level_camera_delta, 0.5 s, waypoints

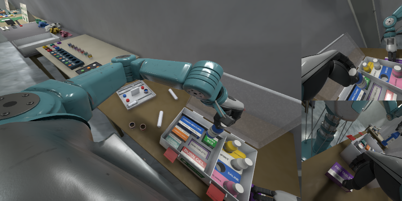R 427 525 -53, 0 100 -1, -84 1 55, 44, tips 15 17 125, 21 76 125, 4 76 126. L 254 326 163, 16 96 -22, -94 9 -32, 20, tips 16 -29 124, 21 -64 125, 4 -64 125. Base. Camera 593, 0 77 64, 100 0 0

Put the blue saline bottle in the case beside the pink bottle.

R500500500500500500499t500500500i500499500m500500500 L554538405501501498485t501490497i500505498m500505498 B500500500
